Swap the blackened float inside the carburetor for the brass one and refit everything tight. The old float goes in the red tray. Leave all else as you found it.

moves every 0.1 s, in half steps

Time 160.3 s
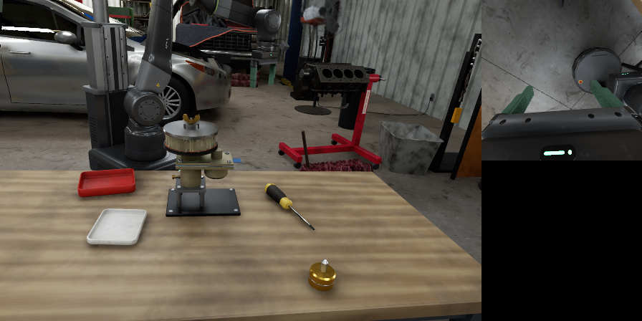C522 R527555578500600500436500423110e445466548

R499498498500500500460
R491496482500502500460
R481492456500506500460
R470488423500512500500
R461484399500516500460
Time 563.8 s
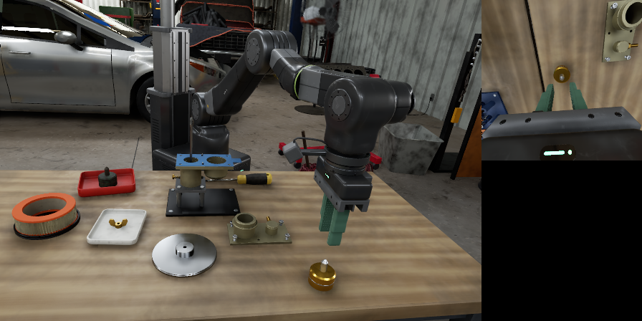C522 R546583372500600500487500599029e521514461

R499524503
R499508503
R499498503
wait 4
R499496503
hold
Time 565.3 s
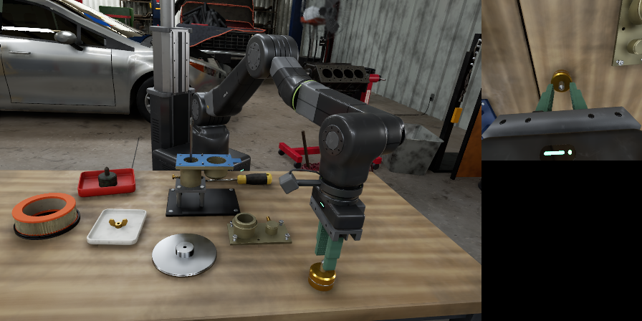C522 R546596373500600500487500599029e522516460

R499526503
hold
hold
R501496502500500500470
hold
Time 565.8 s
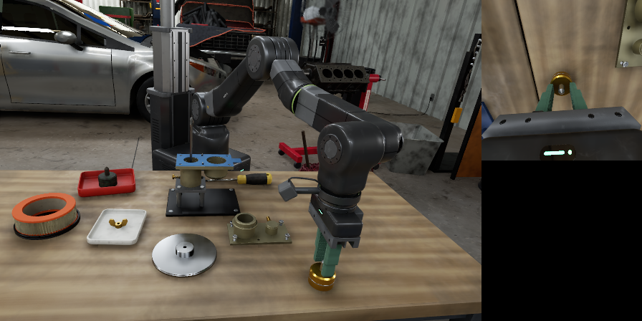C522 R546599373500600500487500599029e522517460

hold
hold
hold
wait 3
R494468507
R488440517
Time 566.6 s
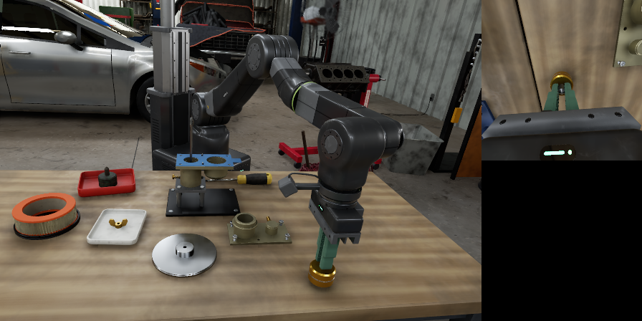C522 R546595373500600500487500599010e522516460

R469428541
R449436566
R434442584
R425450595
R423454598
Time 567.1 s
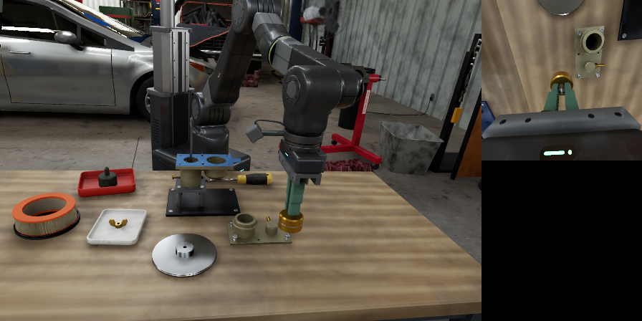C522 R530579393500600499487501599010e511492476

R421454599
R421454599
R423454600
R423454598
R423454598
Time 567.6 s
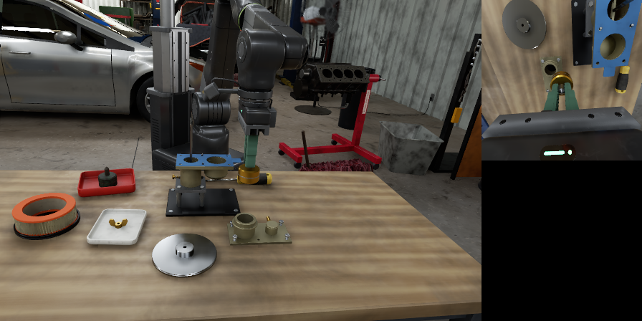C522 R509568419500600499487501599010e497473501

R423454598
R425458595
R437478578
R453502560
R472524535
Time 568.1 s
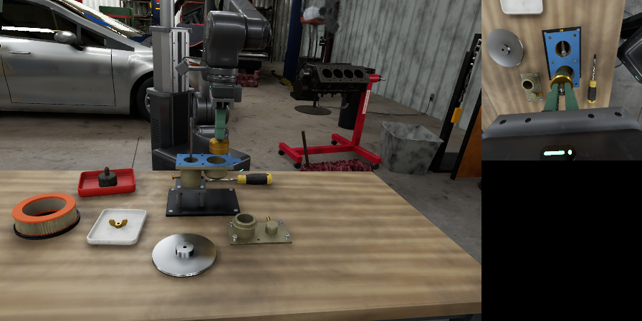C522 R493563440500600500487500599010e487465523

R488536517
R496526506
hold
hold
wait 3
R500500500
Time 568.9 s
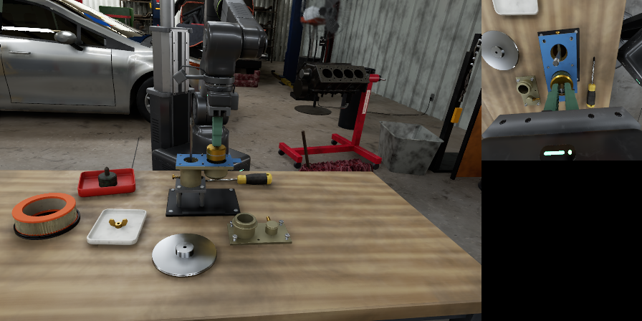C522 R492567441500600500487500599010e486465523

R502502499
hold
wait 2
R502500504
R502502504
R502508504
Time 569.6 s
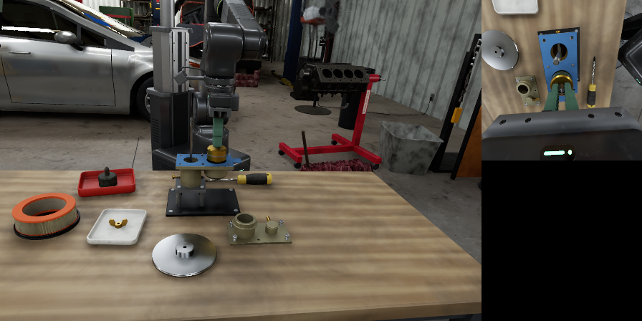C522 R492568441500600500487500599010e487466522

R499514503
R499522503
R501526502
R501530502
R501530502
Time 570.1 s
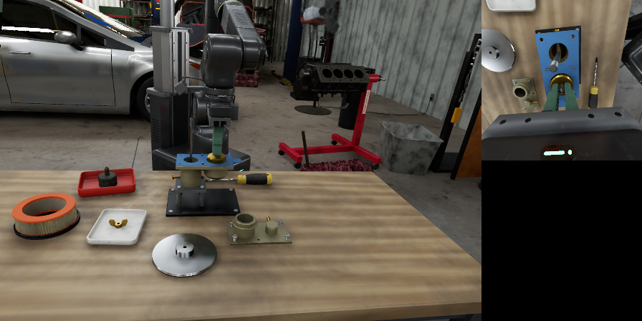C522 R492573441500600500487500599010e487466519

R501520502
hold
hold
R501498502500500500519
hold
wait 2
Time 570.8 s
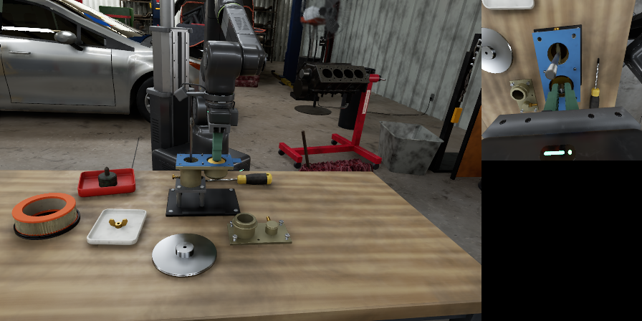C522 R492577441500600500487500599010e488467518

hold
hold
R498494501
R498472501
R500448500
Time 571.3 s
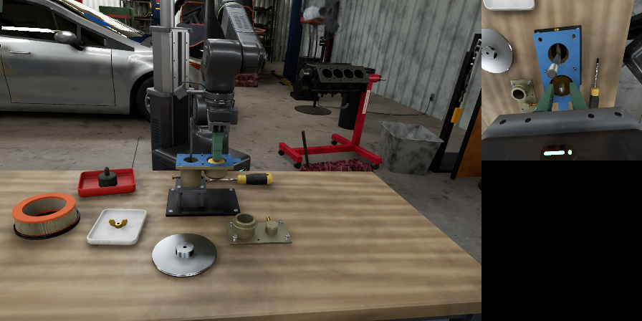C522 R492574441500600500487500599029e487466519

R505442496498496501500
R511454486500486500540
R518480472500462500500
R522504458500438500500
R531522448500422500500
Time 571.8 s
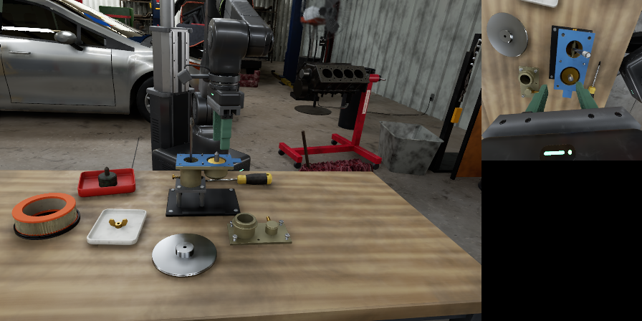C522 R496566435500600500461500592063e488467518

R535532439500414500500
R536536436500412500500
R536536436499412498500
R536536436499410498500
R537538438500412500500
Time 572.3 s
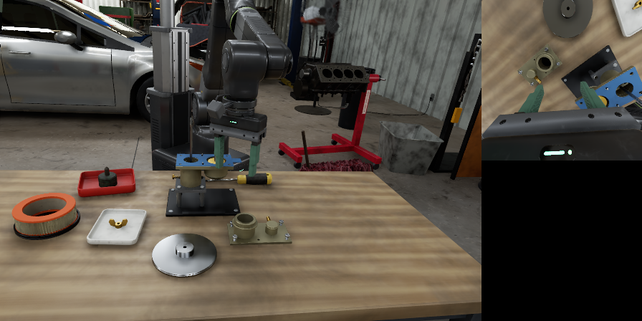C522 R505575417501600500406501535069e495474499

R532544445498420501500
R524550458497432499500
R515550475499460498500
R506542490
R502524499
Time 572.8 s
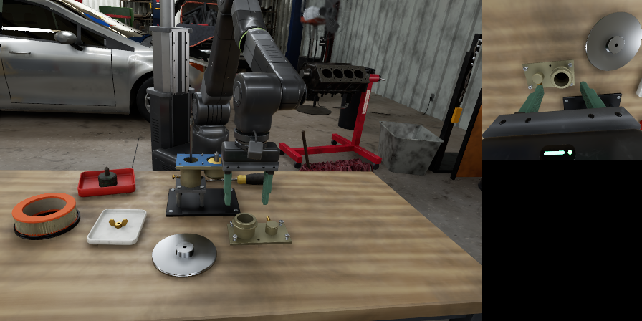C522 R511588407501600501401501487069e500482486

R499508503498500501500
hold
hold
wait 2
R499496503
hold
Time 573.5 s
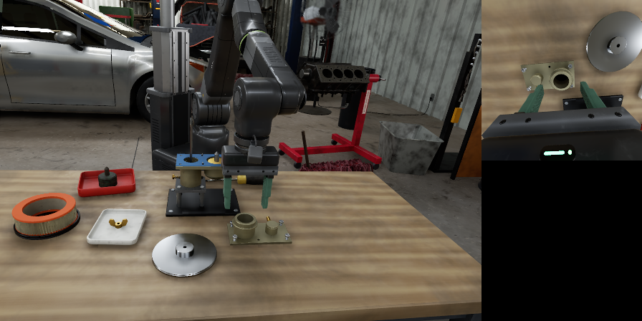C522 R511589407500600500401500487069e501482486

hold
hold
R502524504
R502550504
R501556502
R499546503
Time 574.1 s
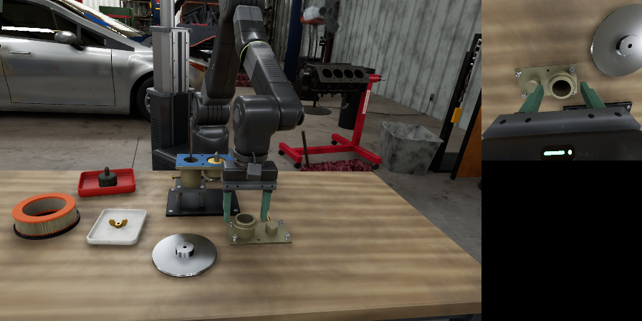C522 R511598407500600500401500487069e502485482

R499526503
hold
hold
R501496502500500500460
R501498502500500500460
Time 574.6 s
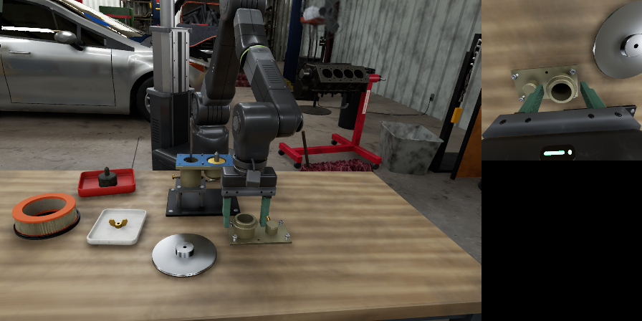C522 R511601407500600500401500487069e503486481

R499498503500500500460
R500498504
hold
R499498503500500500460
R499498503500500500490
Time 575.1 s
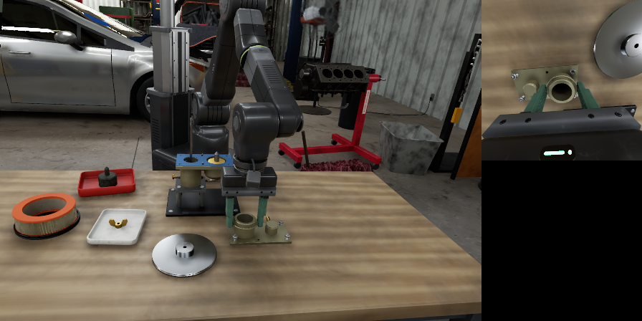C522 R511601407500600500401500487056e503486481

R499498503500500500490
R501498502500500500490
hold
hold
R499498503
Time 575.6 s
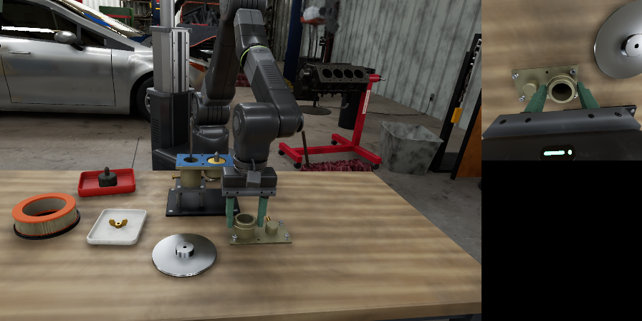C522 R511601407500600501401500487056e503486480

hold
hold
hold
hold
hold
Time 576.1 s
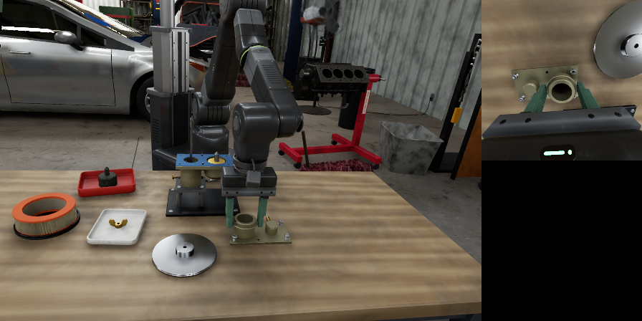C522 R511601407500600501401500487056e503486480

hold
hold
R501472502
R501440502
R500406504
R498388505
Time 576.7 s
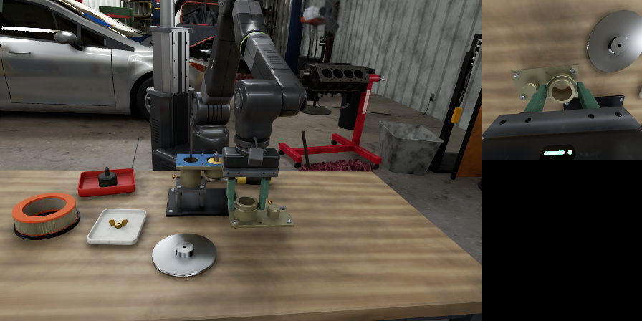C522 R511587407500600500401500487056e501483485

R495376504
R491376509
R483380519
R471384532
R454394544
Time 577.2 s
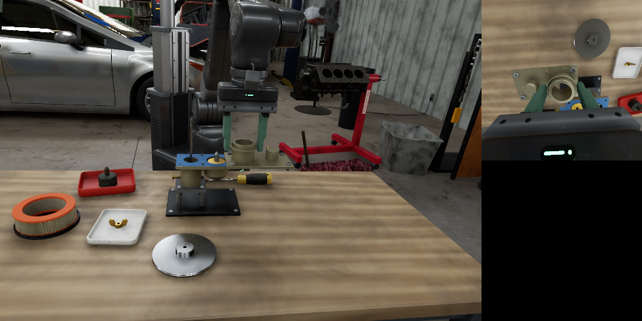C522 R506555412500600500401500487056e495474499

R442404556
R431420566
R424434573
R419450578500500500500
R421462577
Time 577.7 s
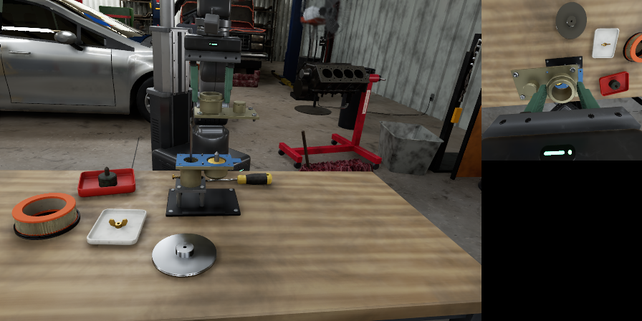C522 R487538430501600500401500487056e486466520

R433490565
R450520548
R472560529
R487590515
R496606506
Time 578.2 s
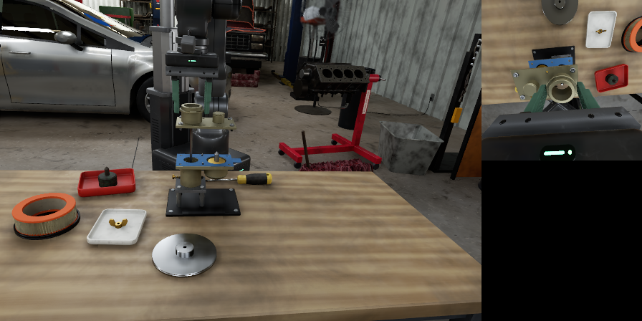C522 R477548439500600500401500487056e483464528

R499604503
R501580502
R501552502
R501524502
hold
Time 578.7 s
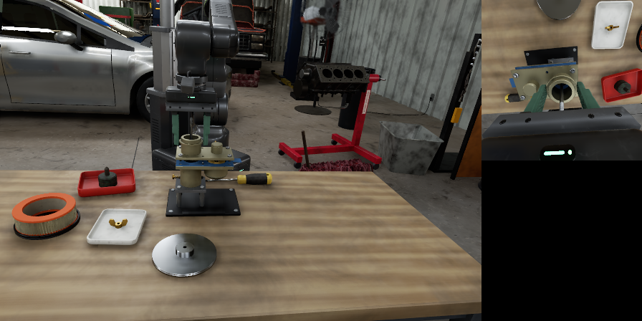C522 R477567439500600500401500487056e483466521

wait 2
R501498502
R503500501
R502502499
R500504500
R501506502
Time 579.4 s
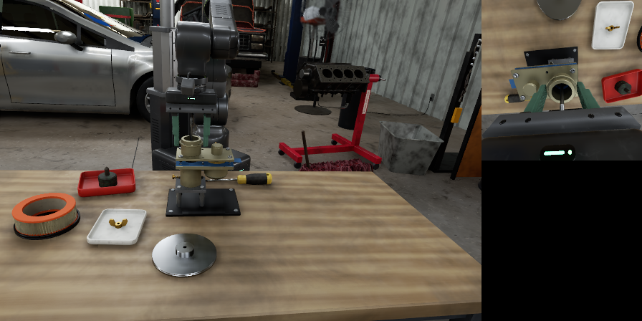C522 R477568439500600500401500487056e483466520

R501508502
R501508502
R501508502
R502506504
hold
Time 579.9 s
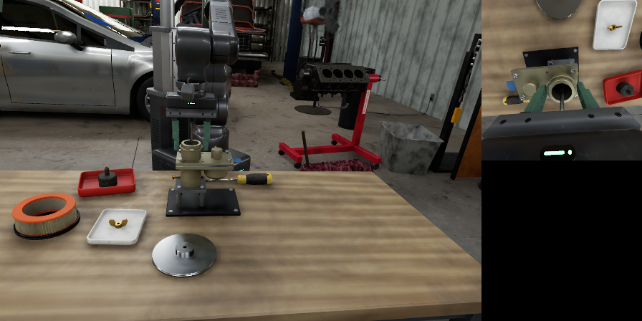C522 R477571439500600500401500487056e484466519

hold
R501500502500500500513
hold
hold
hold
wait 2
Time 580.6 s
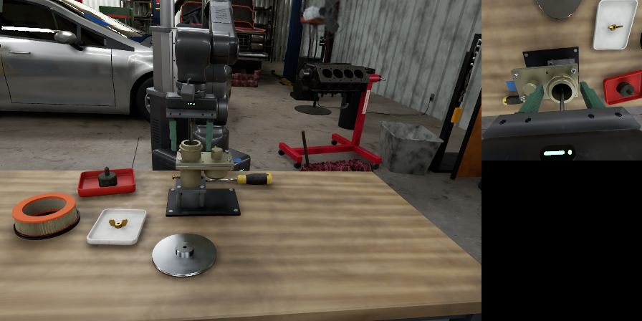C522 R477571439500600500401500487069e484466519

R501494502
R501472502
R501446502
R499418503
R502402504
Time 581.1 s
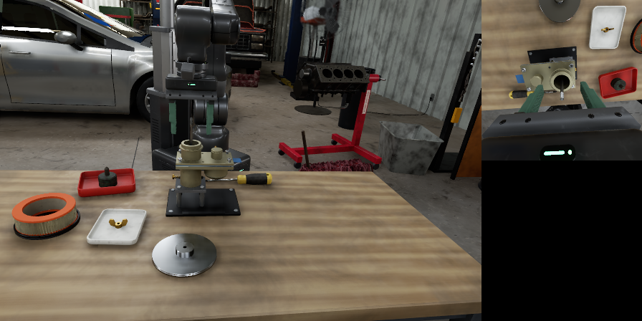C522 R477558439500600500401500487069e483465524

R511410508500496500500
R523436516500488500482
R540472528500466500500
R556500540500444500500
R574526554500428500500
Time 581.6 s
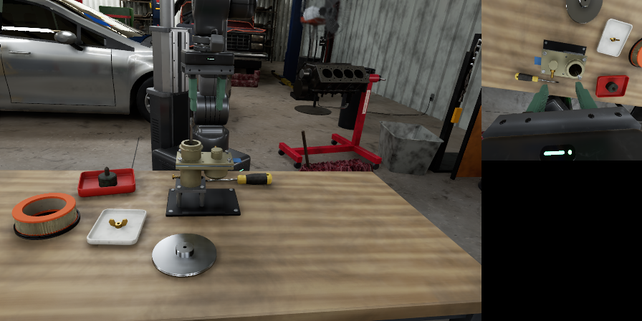C522 R487548446500600500409500458051e483464533

R586542561500422500500
R592548563500420500500
R592550563502418499500
R590550564501418497500
R589552562501418497500
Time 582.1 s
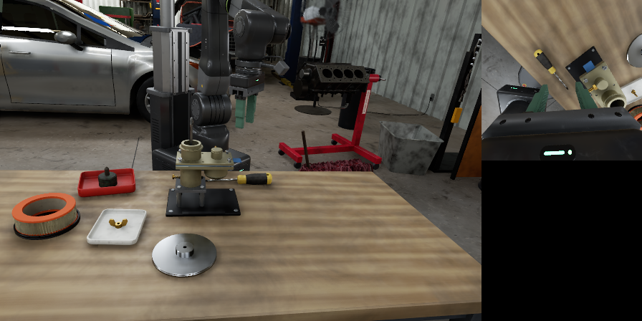C522 R509560460500600500456500410051e482463540

R580560557499416498500
R569572547500422500500
R552584535502450499500
R535590523
R517576512
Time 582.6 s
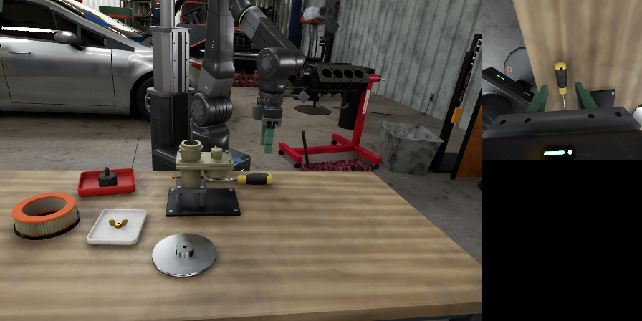C522 R525580472499600501509501400051e489464534

R506552504
R501526502
R501508502499500498500
hold
hold
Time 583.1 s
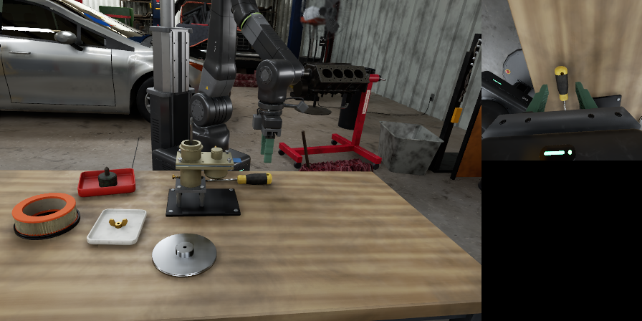C522 R526587472500600500508500400051e493465531

hold
hold
R499500498
hold
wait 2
R496526502
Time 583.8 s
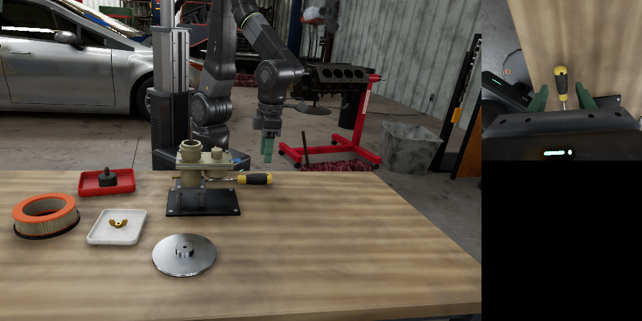C522 R526587472501600500508500400051e493465530

R495552503
R496572502
R496576502498500501500
R498566501
R498548501
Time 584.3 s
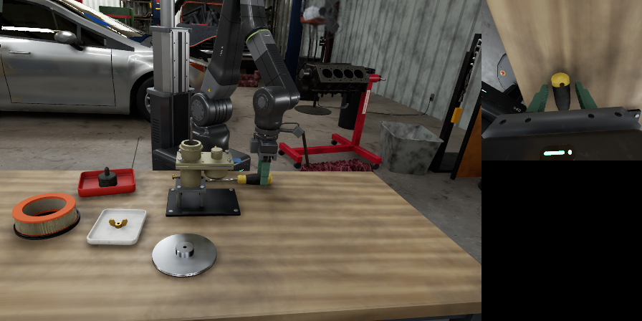C522 R525606472500600500508500400051e504469519

R500524500
hold
R499498503
R499498503500500500495
hold
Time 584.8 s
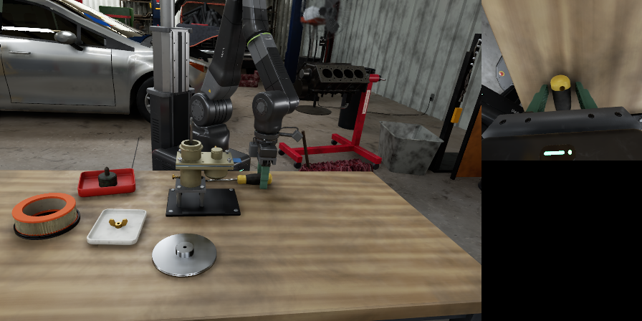C522 R525608472500600500508500400051e506470516

hold
R498500501500500500495
hold
R500500500500500500495
hold
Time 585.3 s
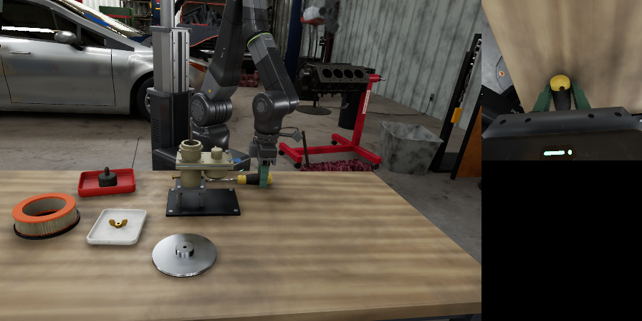C522 R525608472500600500508500400037e506470516

R501498502500500500495
R499498503
R498500501500500500495
R498500501
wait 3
R498474501501500488490
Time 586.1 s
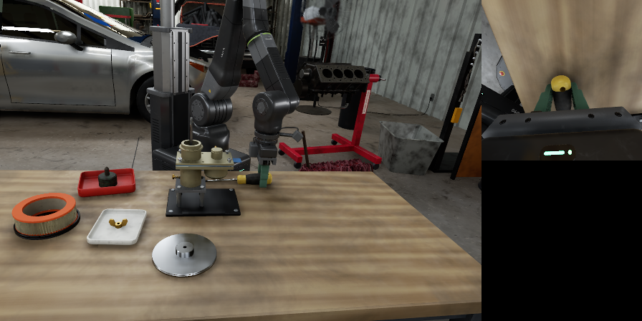C522 R525608472500600500508500400033e506470516

R498446501502500477500
R489416501504500461500
R482400500505500449500
R472396498507500439500
R465402497508500437500
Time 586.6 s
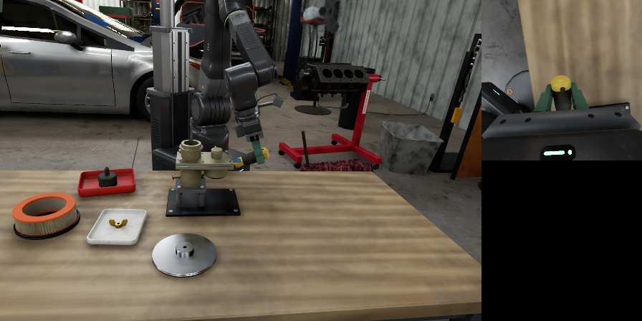C522 R522589472532595503508500400032e486464533

R456414496505500436500
R449424495506500438500
R438436494508498437500
R425444491506498433500
R413454490507500430500
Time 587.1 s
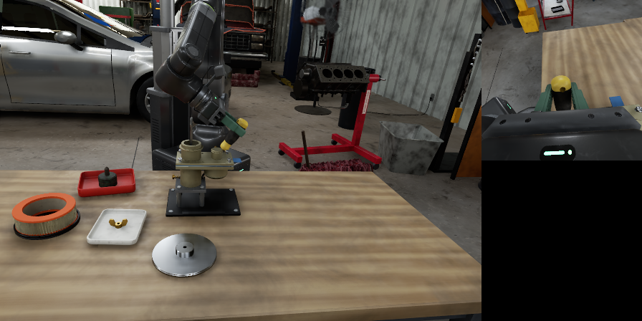C522 R509568471579561507509500400032e478465527

R405464492509500430500
R406476493506500433500
R413486494505500440500
R437498497505498455500
R467512500503498474500
